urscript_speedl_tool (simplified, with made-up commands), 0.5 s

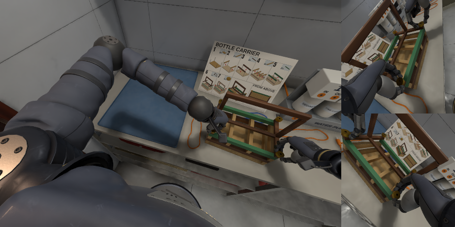R 428 508 162, 0 100 0, 9 0 100, 18, tips 14 30 124, 24 64 125, 7 63 125, -9 41 58, -22 41 52. L 186 507 269, -1 100 1, -91 -1 -42, 18, tips 15 -28 124, 23 -63 125, 6 -61 125, -9 -40 59, -21 -40 53. Base. Head 25 55. Camera 643, 0 82 57, 100 0 0

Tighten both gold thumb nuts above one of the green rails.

right: speedl(in_tool([-0.001, 0.000, -0.002, -0.01, 0.00, 1.02]), a=5)
right: rq_move(247)
right: set_thumb([0.000, 0.000, 0.000])
right: set_index([0.000, 0.000, 0.000])
right: set_middle([0.000, 0.000, 0.000])
right: set_ring([-0.002, 0.001, -0.001])
right: set_little([0.000, 0.000, 0.000])
left: speedl(in_tool([0.001, 0.000, 0.001, 0.00, 0.01, 1.03]), a=5)
left: rq_move(247)
left: set_thumb([0.001, -0.002, 0.001])
left: set_index([-0.001, 0.002, 0.000])
left: set_middle([0.000, 0.000, 0.000])
left: set_ring([-0.002, -0.002, -0.005])
left: set_little([-0.002, -0.004, -0.004])
set_base([0.000, 0.000, 0.000])
set_head([0.00, 0.00])
